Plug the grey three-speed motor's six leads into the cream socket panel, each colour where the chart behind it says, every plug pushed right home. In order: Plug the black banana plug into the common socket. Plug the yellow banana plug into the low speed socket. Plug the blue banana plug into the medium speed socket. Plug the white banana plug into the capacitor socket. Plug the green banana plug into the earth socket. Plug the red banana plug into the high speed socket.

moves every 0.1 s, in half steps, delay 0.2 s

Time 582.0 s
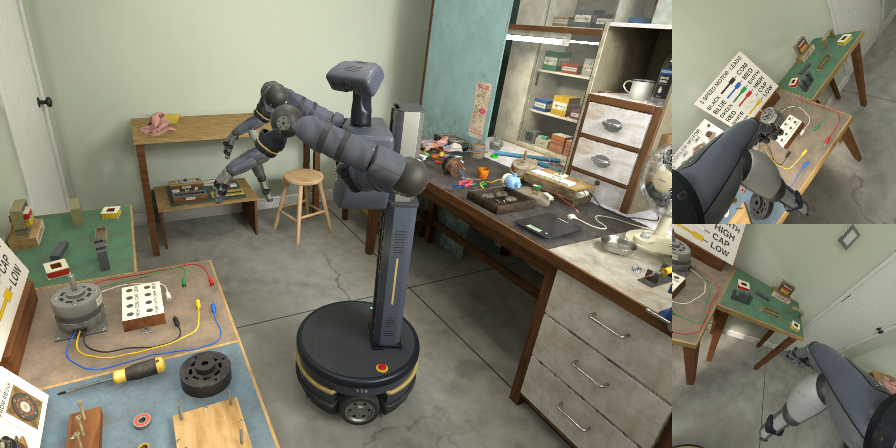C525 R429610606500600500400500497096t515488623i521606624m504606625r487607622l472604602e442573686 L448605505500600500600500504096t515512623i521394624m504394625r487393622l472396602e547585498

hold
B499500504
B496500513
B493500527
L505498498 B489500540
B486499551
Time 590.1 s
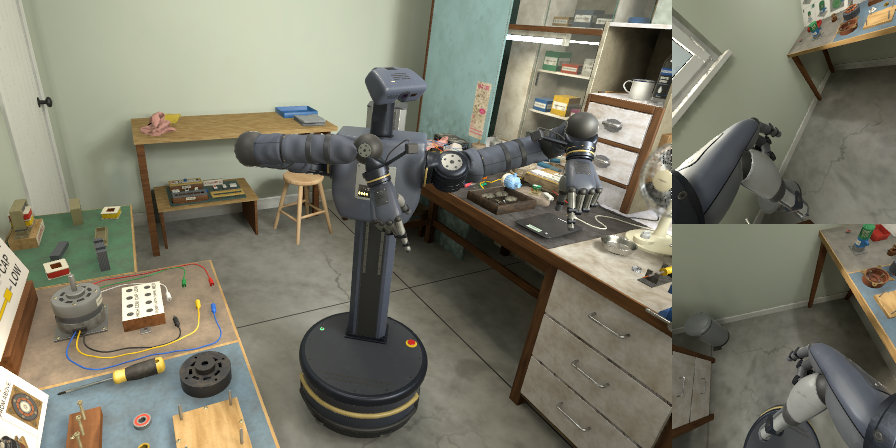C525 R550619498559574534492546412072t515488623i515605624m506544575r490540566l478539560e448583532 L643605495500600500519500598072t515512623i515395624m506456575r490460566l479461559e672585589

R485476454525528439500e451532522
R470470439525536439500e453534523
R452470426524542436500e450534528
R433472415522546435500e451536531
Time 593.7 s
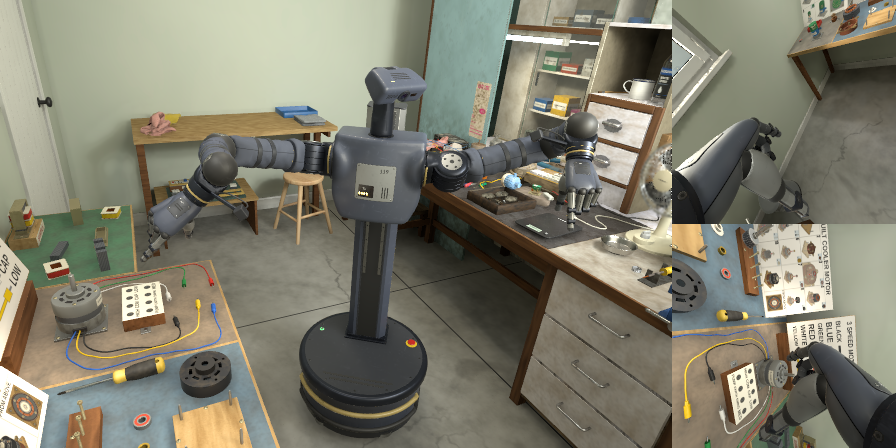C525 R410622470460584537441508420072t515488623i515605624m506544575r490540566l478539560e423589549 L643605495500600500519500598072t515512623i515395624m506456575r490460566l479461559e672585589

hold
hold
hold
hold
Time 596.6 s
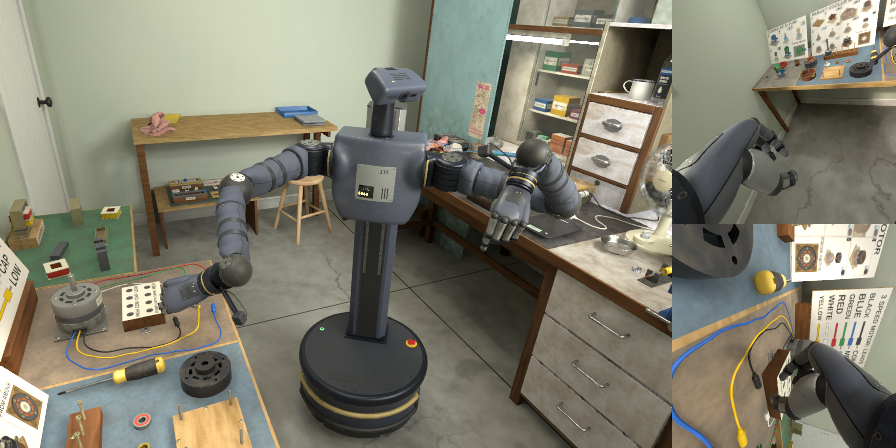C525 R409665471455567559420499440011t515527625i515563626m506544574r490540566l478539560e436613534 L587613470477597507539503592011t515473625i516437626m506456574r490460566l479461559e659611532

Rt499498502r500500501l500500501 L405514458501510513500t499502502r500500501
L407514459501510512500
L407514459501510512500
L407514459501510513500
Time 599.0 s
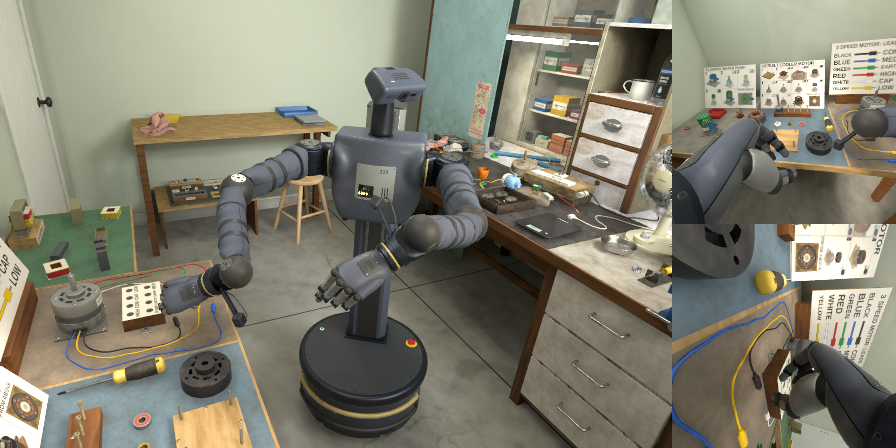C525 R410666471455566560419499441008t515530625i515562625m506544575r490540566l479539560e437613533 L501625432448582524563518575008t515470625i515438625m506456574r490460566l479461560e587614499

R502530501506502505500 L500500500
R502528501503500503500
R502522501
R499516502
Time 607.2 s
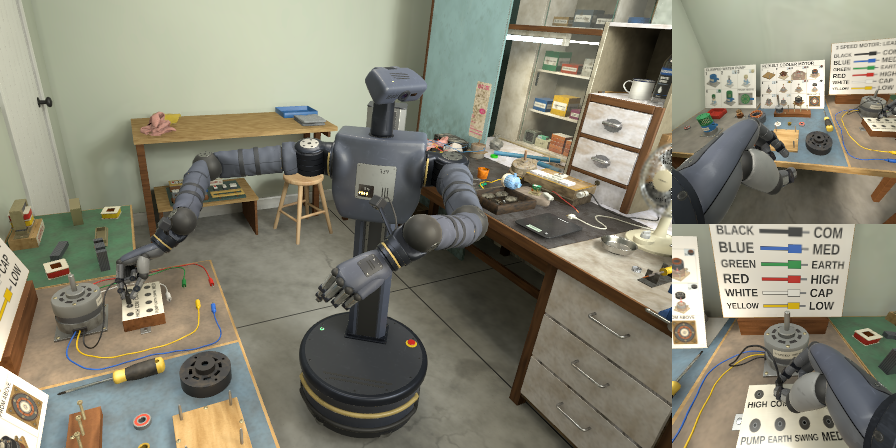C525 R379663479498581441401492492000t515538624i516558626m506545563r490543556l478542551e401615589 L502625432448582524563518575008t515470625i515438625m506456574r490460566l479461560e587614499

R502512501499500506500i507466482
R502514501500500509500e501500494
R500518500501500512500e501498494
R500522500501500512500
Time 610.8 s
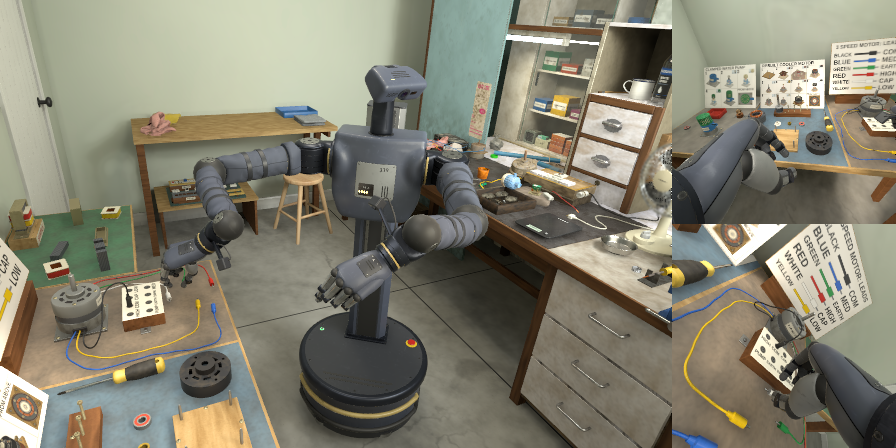C525 R407659488474593527408485463008t515531624i515564625m507544574r490540566l478540559e411610560 L501625432448582524563518575008t515470625i515438625m506456574r490460566l479461560e587614499

R537510501535496505500e535486450
R532510501535498505500e539488452
R524518500533498504500e541490453
R514526498531498505500e538496460
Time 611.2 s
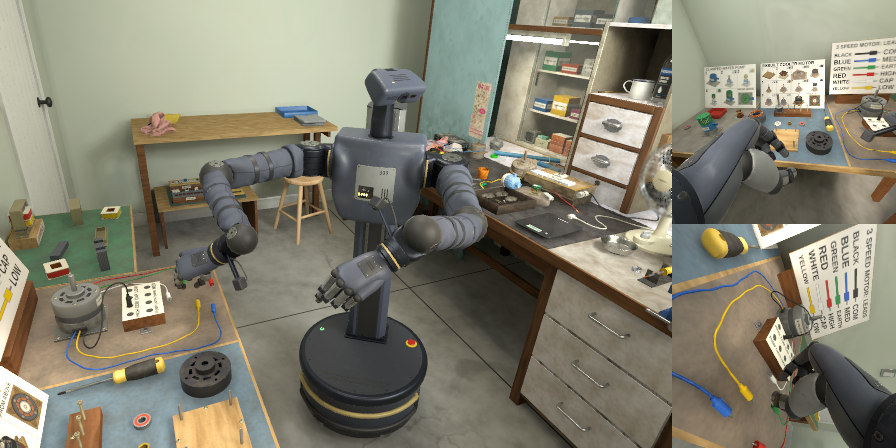C525 R414661489469581550410492458008t515531624i515564625m507544574r490540566l479539559e419609550 L501625432448582524563518575008t515470625i515438625m506456574r490460566l479461560e587615499

R505524498523498503500e528500471
R501516498514498502500e519498482
R500508500e509498491
hold
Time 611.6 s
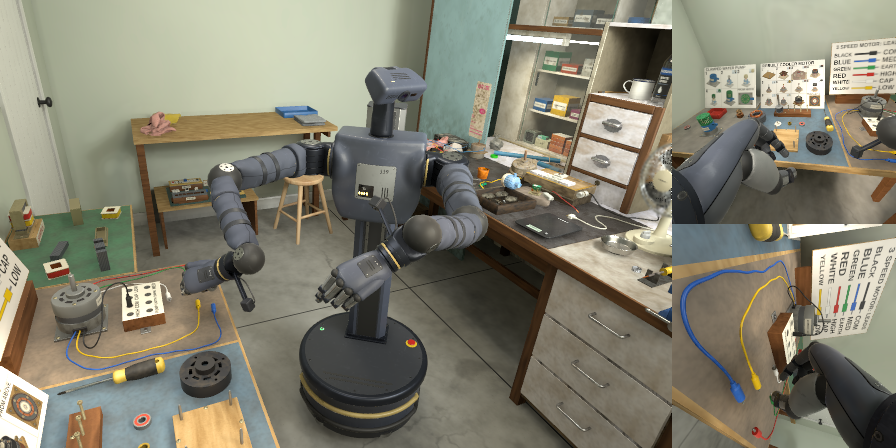C525 R417665489466568565410498456008t515531624i515564625m507544574r490540566l479539559e427608541 L501625432448582525563518575008t515470625i515438625m506456574r490460566l479461560e587614499

hold
hold
R500506500504502502500
R500514500507502503500e517502486 Le502500501
R501526498511502505500e526500476
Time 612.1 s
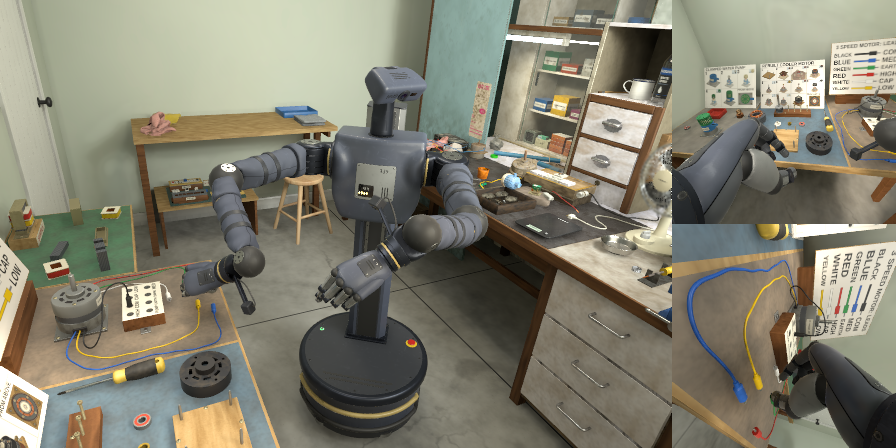C525 R417666489466567566411499455008t515531624i515564625m507544574r490540566l479539559e428608540 L501625432448582524563518575008t515470625i515438625m506456574r490460566l479461560e587614499

R502530496513504506500
R501530498509502504500
R500528500
R499522502
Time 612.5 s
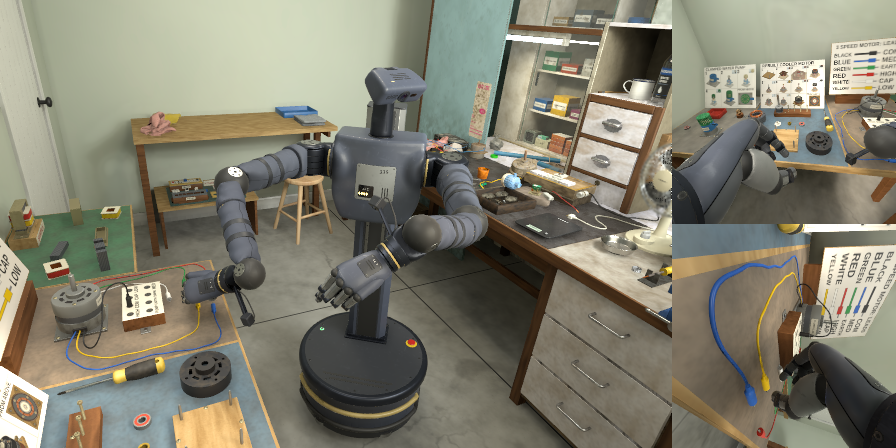C525 R417671489466560572409499458008t515531624i515564625m507544574r490540566l479539559e434609536 L501625432448582525563518575008t515470625i515438625m506456574r490460566l479461560e587614499

R500514500
R500510500
R502506501
hold
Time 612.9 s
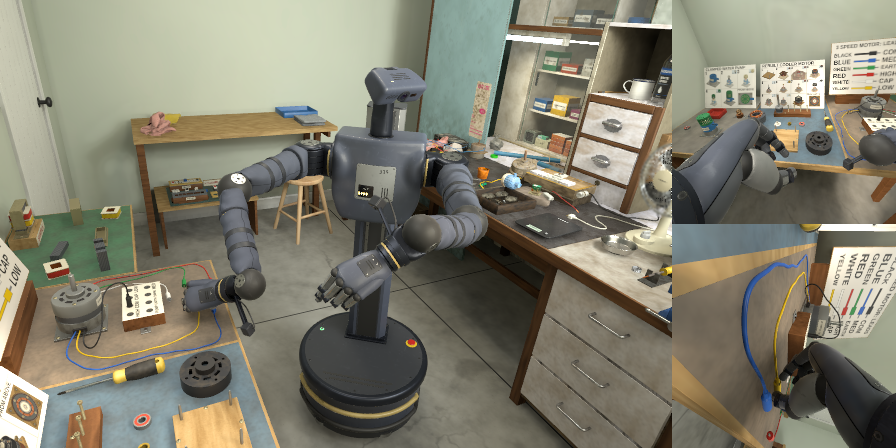C525 R417676489465559573410499457008t515531624i515564625m507544574r490540566l479539559e435613535 L501625432448582524563518575008t515470625i515438625m506456574r490460566l479461560e587614499

Ri500499500
R500502500t501499501
hold
Rt501502501i501495500
Rt501505500i501494500
Rt501506500i501494500
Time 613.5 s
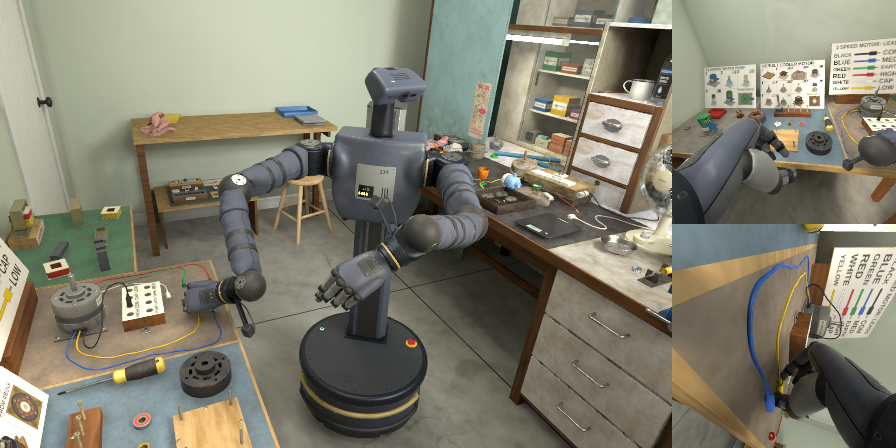C525 R417676489465559573410499457008t514531624i515564626m507544574r490540566l479539559e435613535 L501625432448582524563518575008t515470625i515438625m506456574r490460566l479461560e587614499

Rt501507499i501492499
Rt500506499i501491499
Rt501501500i501493499
Rt501505498i502492497m500500499r500500499
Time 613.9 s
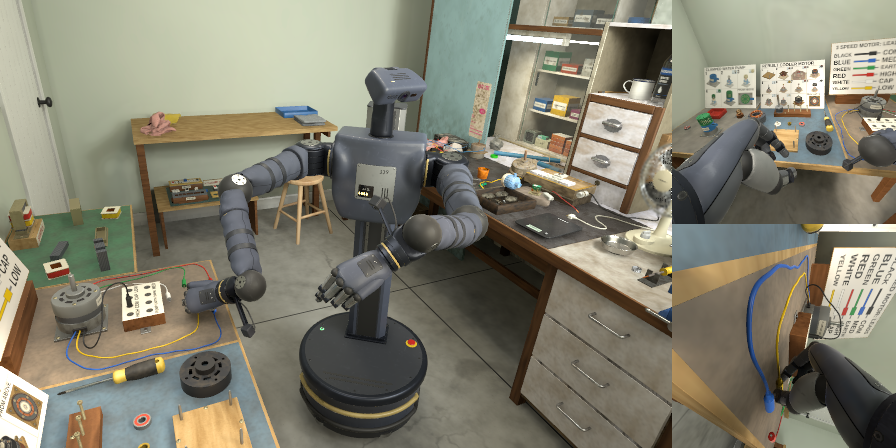C525 R417676489465559573410499457002t515536625i515561627m507544574r490540566l479539559e435613535 L501625432448582524563518575008t515470625i515438625m506456574r490460566l479461560e587614499

Rt501509497i502488496m500500497r500500497l500500498
Rl501500497
Ri502488496m500500497r500500497
Rm500500497r500500497l501501497
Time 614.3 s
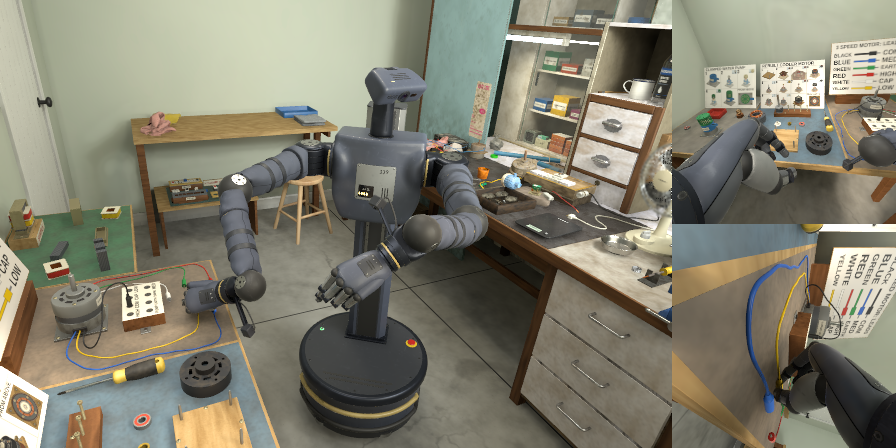C525 R417676489465559573410499457000t515537624i516560626m507544573r490540565l479539559e435613535 L501625432448582524563518575008t515470625i515438625m506456574r490460566l479461560e587614499

Rm500500497r500500497
hold
Rm500500497r500500497l500500498
hold
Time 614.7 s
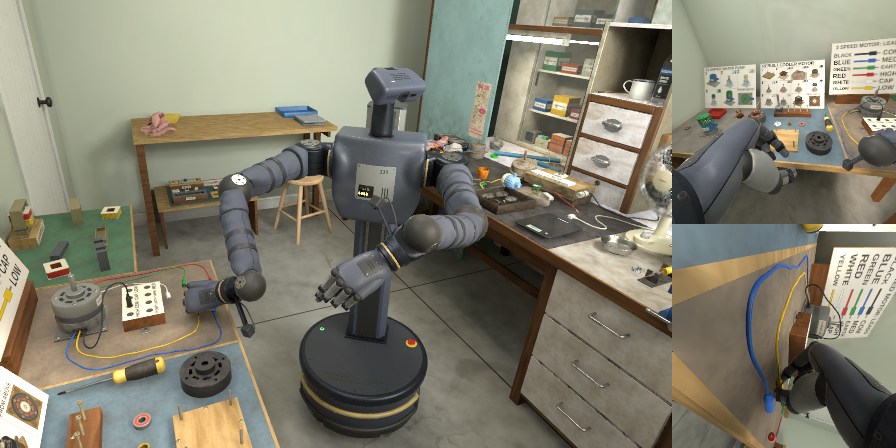C525 R417676489465559573410498457000t515537624i516559626m507544569r490540561l479540555e435613535 L501625432448582524563518575008t515470625i515438625m506456574r490460566l479461560e587614499

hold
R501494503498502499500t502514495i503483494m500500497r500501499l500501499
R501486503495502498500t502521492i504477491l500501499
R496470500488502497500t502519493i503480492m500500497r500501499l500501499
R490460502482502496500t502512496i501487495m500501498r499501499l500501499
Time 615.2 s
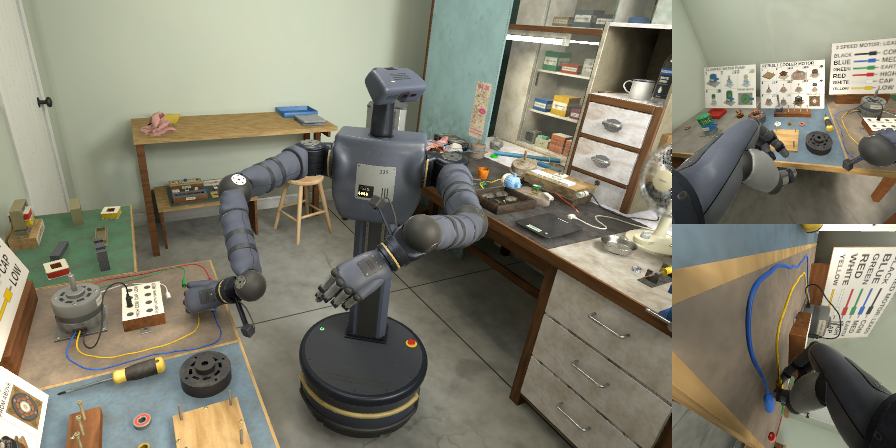C525 R417676489465559573409499458000t515537624i516558626m507544566r490540558l479540553e435613535 L501625432448582524563518575008t515470625i515438625m506456574r490460566l479461560e587614499

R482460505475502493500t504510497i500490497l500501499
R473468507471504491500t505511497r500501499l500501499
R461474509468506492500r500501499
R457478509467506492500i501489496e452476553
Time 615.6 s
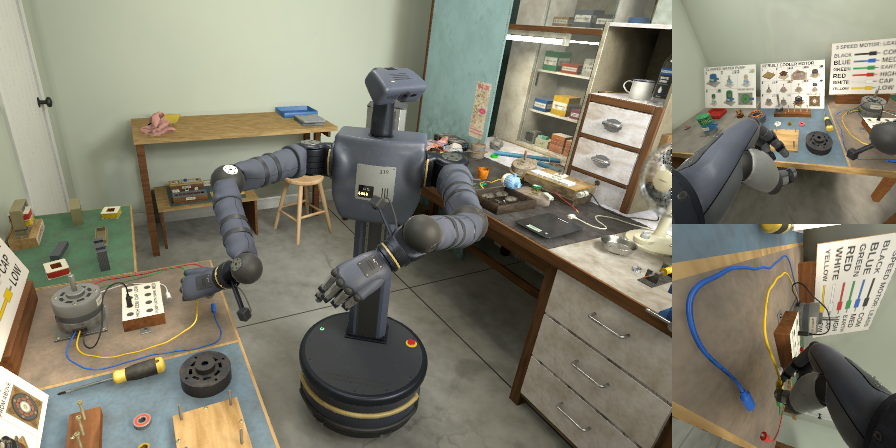C525 R415669489468570564409496459000t513536624i516558626m507545563r490541557l478541552e428607540 L501625432448582525563518575008t515470625i515438625m506456574r490460566l479461560e587614499

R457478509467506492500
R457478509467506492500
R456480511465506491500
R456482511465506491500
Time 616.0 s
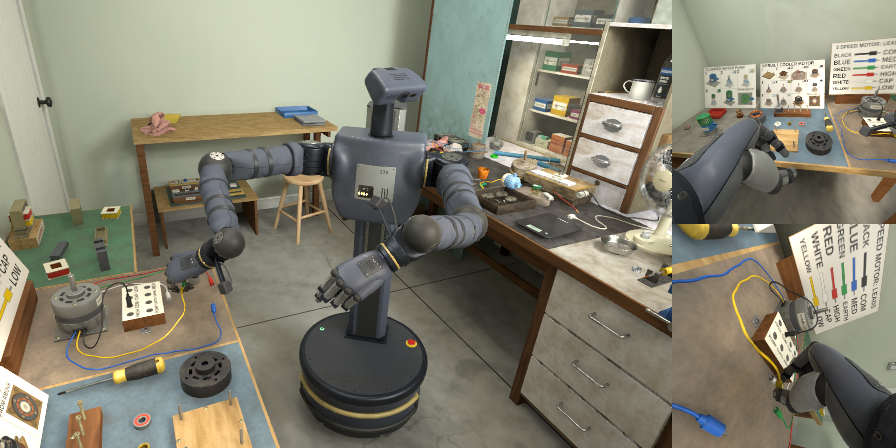C525 R406664491476586546407492465000t515536625i516558626m507545563r490542556l478542551e417603552 L501625432448582525563518575008t515470625i515438625m506456574r490460566l479461560e587614499

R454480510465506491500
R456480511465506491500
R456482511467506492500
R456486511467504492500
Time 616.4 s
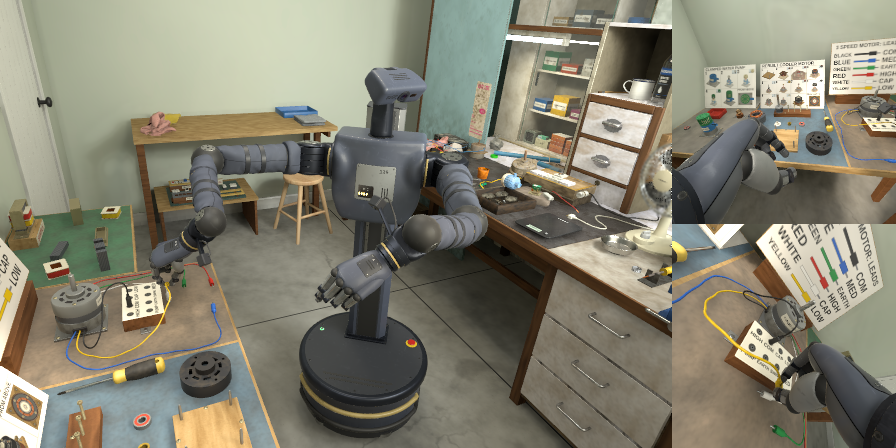C525 R397660492484596522405490472000t515536625i516558626m507545563r490542556l478542551e409602566 L501625432448582525563518575008t515470625i515438625m506456574r490460566l479461560e587614499

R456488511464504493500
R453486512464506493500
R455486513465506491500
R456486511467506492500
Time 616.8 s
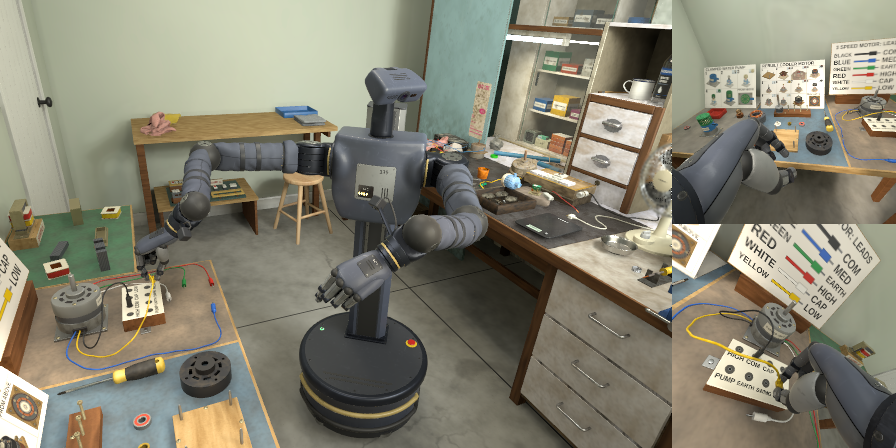C525 R387657493490599496403490478000t515536625i516558626m507545563r490542556l478542551e403604581 L501625432448582525563518575008t515470625i515438625m506456574r490460566l479461560e587614499

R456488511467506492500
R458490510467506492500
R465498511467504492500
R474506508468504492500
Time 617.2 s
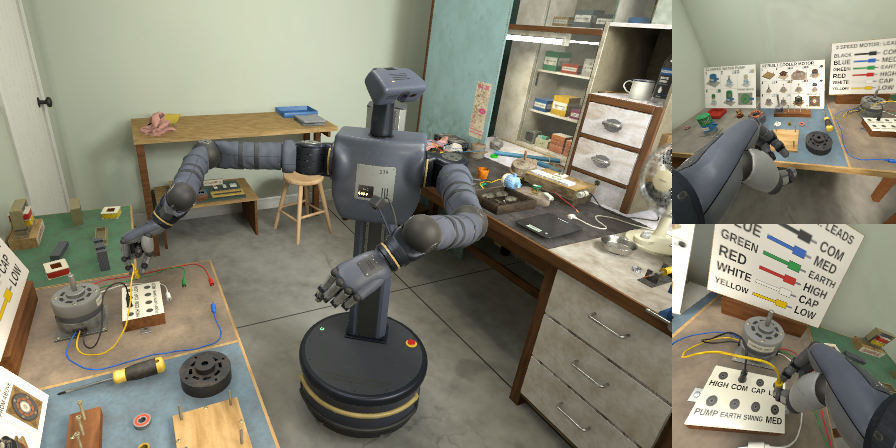C525 R377654494496595470401492485000t515536625i516558626m507545563r490542556l478542551e400606594 L501625432448582525563518575008t515470625i515438625m506456574r490460566l479461560e587614499

R486518507475504493500t502511496r500501499
R494524504478504495500
R499522502484504497500
R501516503490502498500
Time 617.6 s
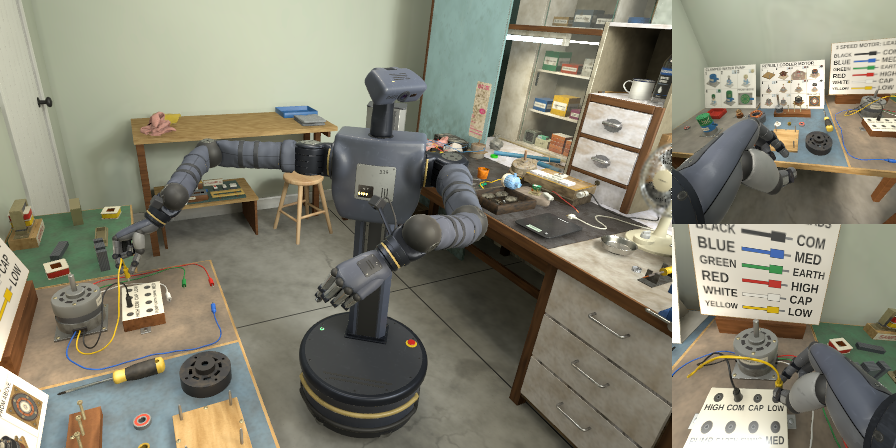C525 R371655495501586449401495490000t515536625i516558626m507545563r490542556l478542551e400608603 L501625432448582524563518575008t515470625i515438625m506456574r490460566l479461560e587614499

hold
hold
hold
R500502500499500502500
